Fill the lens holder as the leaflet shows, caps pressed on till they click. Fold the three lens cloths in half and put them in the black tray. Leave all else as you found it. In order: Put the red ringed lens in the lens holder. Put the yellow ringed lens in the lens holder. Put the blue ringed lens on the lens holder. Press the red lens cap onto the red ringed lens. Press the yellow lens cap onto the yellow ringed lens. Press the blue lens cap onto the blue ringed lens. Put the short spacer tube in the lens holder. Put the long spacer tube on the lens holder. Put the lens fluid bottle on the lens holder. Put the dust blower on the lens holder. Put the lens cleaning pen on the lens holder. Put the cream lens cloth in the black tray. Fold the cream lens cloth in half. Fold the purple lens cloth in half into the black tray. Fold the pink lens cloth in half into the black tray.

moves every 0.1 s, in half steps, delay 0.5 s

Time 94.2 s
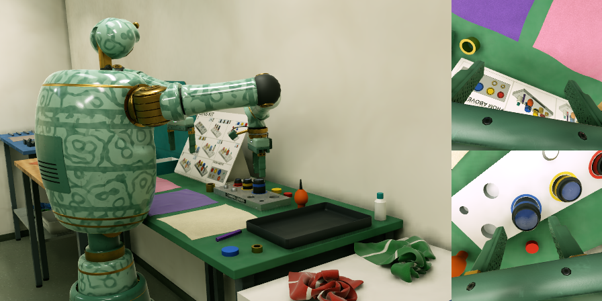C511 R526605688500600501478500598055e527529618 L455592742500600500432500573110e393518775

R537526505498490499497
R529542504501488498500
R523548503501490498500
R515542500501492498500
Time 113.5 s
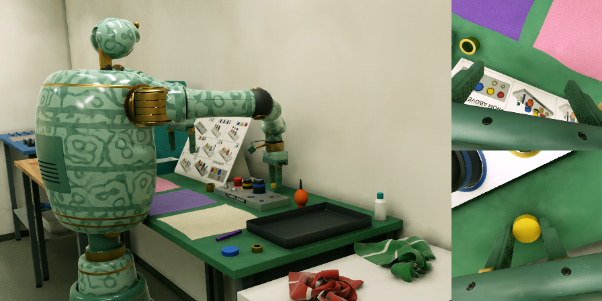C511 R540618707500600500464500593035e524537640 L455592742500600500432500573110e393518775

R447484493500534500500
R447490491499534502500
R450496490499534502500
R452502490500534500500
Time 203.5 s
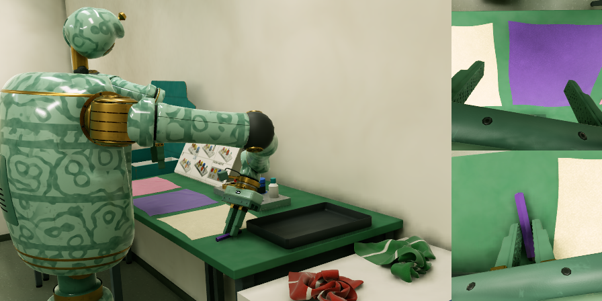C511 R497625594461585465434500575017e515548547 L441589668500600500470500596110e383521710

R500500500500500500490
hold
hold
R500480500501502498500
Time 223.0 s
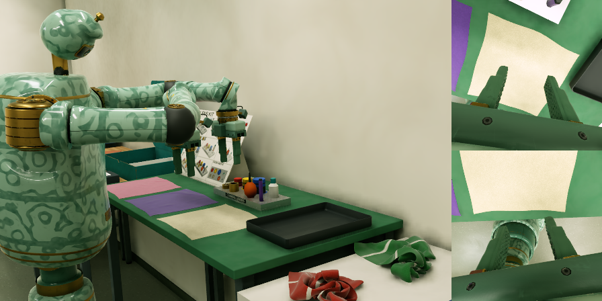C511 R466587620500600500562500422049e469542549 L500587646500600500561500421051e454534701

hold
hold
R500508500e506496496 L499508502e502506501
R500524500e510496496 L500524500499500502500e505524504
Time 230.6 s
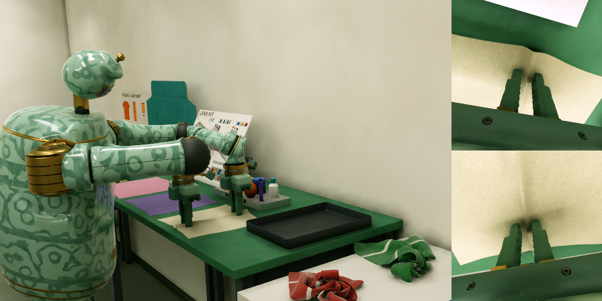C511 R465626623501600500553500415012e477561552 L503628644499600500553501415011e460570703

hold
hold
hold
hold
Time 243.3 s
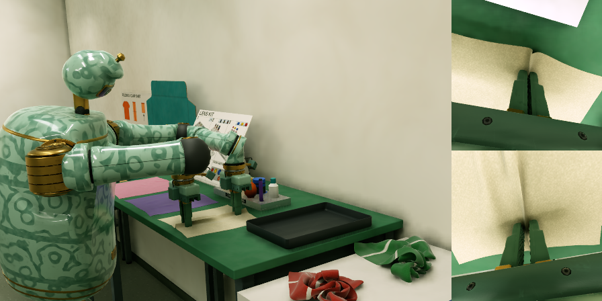C511 R465626623501600500553500415013e477561552 L503628644499600500553500415002e460570703

hold
hold
hold
R498494499 L500498500
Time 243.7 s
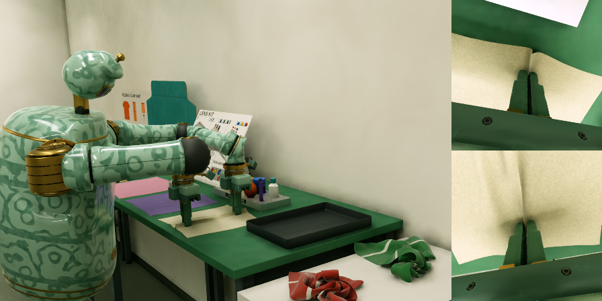C511 R465626623501600500553500415004e477561552 L503628644499600500553500415002e460570703

R497488501 L500490500
R497476501 L498476499
R498466499 L498464499
R500462500 L498460499
R500460500 L498460499
R500460500 L498460499
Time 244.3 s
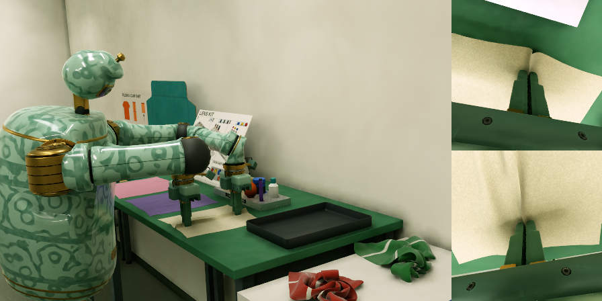C511 R465626623501600500553500415002e477560552 L503627644499600500553501415002e460570703

R500460500 L497460501
R498460499 L498458499
R498458499 L500458500
R500458500 L500460500
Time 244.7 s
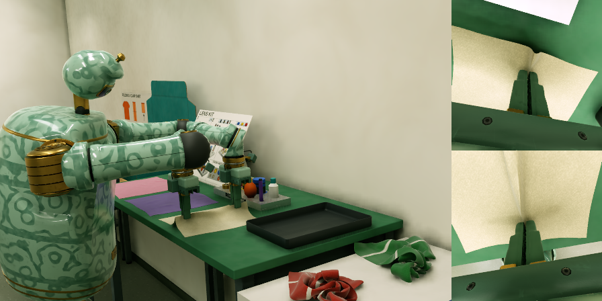C511 R465618623501600500553500415002e477555552 L503620644500600500553500415002e460565703

R500460500 L498460499
R498460499 L498460499
R498460499 L498460499
R500460500 L498460499
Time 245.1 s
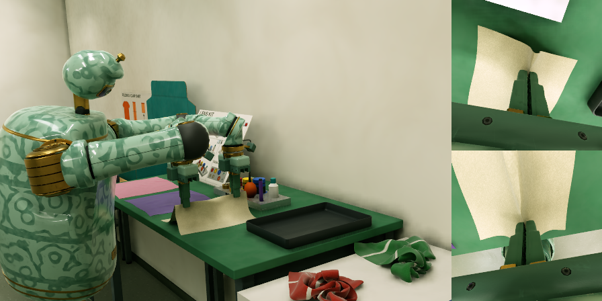C511 R465610623501600500553500415002e477550551 L502611644500600500553500415002e461560703

R500464500 L498464499
R498472499 L498472499
R498482499 L498480499
R500492500 L500490500
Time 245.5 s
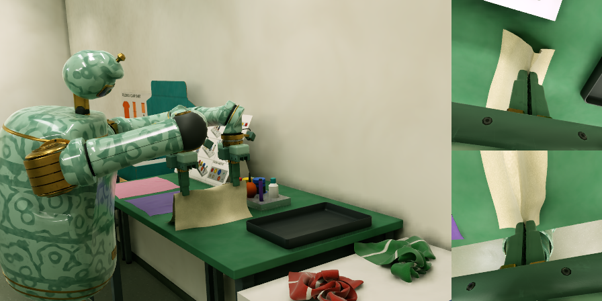C511 R465601623501600500553500415002e476544551 L503602644500600500553501415002e461554703

R500496500
hold
hold
hold
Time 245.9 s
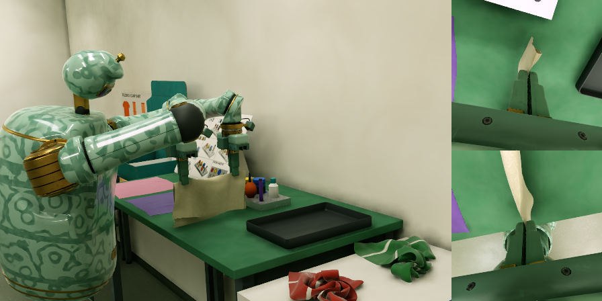C511 R465594623501600500553500415002e475540551 L502595644500600500553501415002e460550702

hold
hold
hold
hold
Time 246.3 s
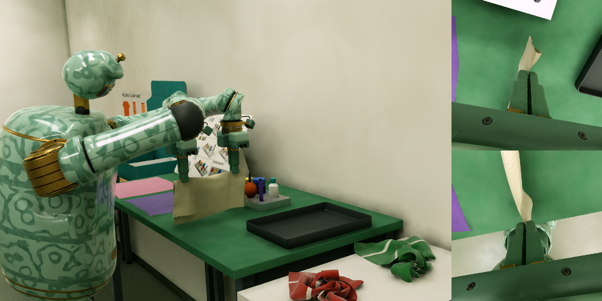C511 R465593623501600500553500415002e475540551 L503595644499600500553501415002e460550702

hold
hold
hold
hold
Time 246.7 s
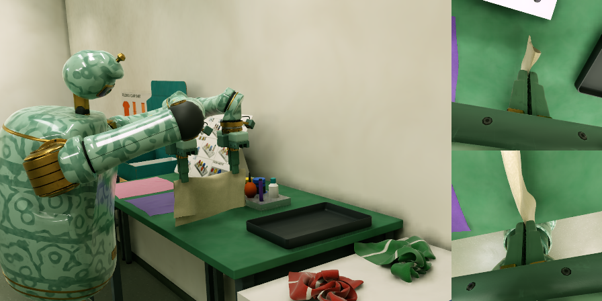C511 R465593623501600500553500415002e475540551 L503595644499600500553501415002e460550702

hold
hold
hold
hold
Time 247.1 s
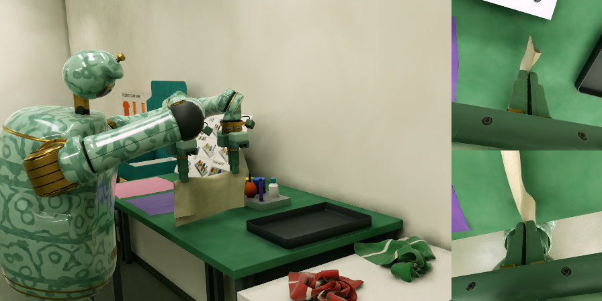C511 R465593623501600500553500415002e475540551 L503595644499600500553501415002e460550702

hold
R498490499 L498488499
R498480499 L498478499
R498476499 L498476499
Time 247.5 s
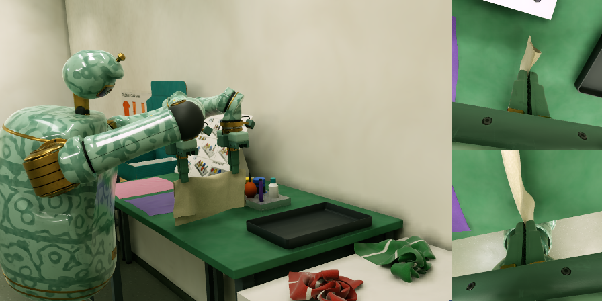C511 R465593623501600500553500415002e475540551 L503595644499600500553501415002e460550702

R498478499 L498478499
R500486500 L499486502
hold
hold
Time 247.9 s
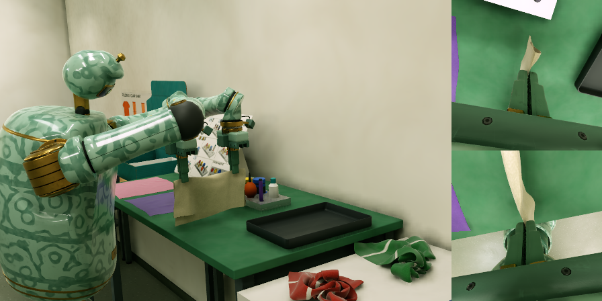C511 R465592623501600500553500415002e474538551 L503593644499600500553501415002e460549702

hold
hold
hold
hold
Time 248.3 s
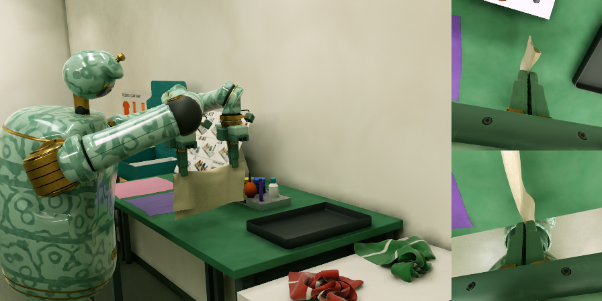C511 R465588623501600500553500415002e474537551 L502589644499600500553501415002e460547702

B502499500
B505497500
B508496500
B510495500
B512494500
B515493500
B517492500
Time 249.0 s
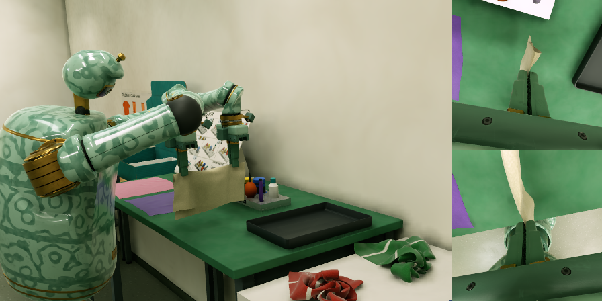C511 R466588622501600500553499415002e475537550 L503589644500600500553500415002e461547701

L501500498 B518491500
B519490500
B521489500
B522489500
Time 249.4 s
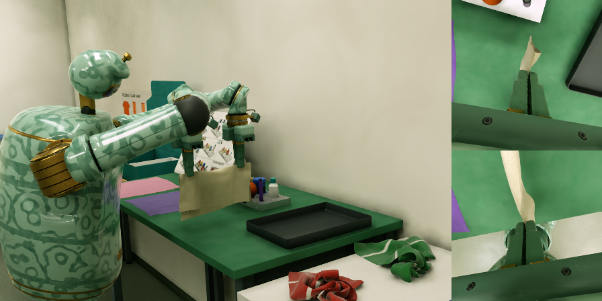C511 R471588620501600500553500415002e480537548 L509589641500600500553501415002e466547699

B523489500
B524488500
B524488500
B523488500
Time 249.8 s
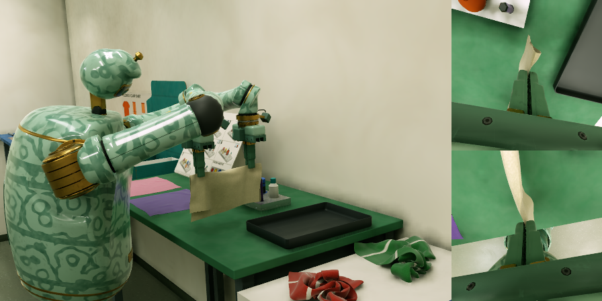C511 R480588615501600500553500415002e488537543 L517589637500600500553501415002e475547694

B523489500
B523489500
B521489500
B520490500
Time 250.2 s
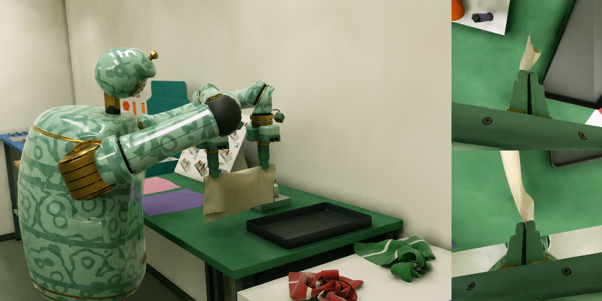C511 R490588610501600500553500415002e499537538 L528590632499600500553501415002e485547689

B519491500
B517491500
B515492500
B514493500
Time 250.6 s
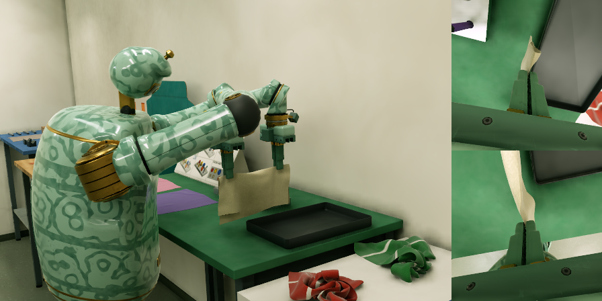C511 R500588605501600500553500415002e509537533 L538590627499600500553501415002e495547684

B511495500
B509496500
B506497500
B503498500
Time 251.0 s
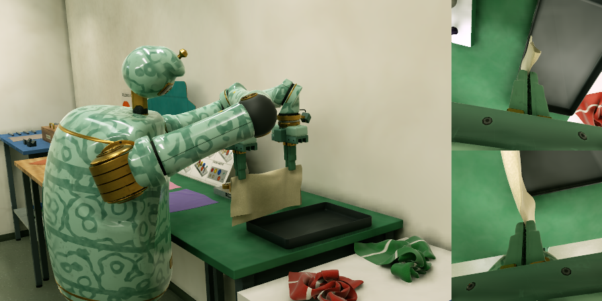C511 R508588602501600500553500415002e516537529 L545590623499600500553501415002e503547680

hold
hold
hold
hold
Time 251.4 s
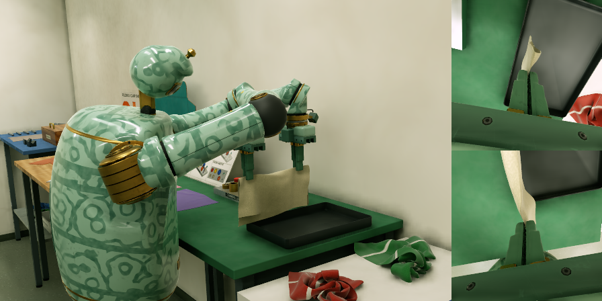C511 R512588600501600500553500415002e521537528 L549590621499600500553501415002e507547679

hold
hold
hold
hold
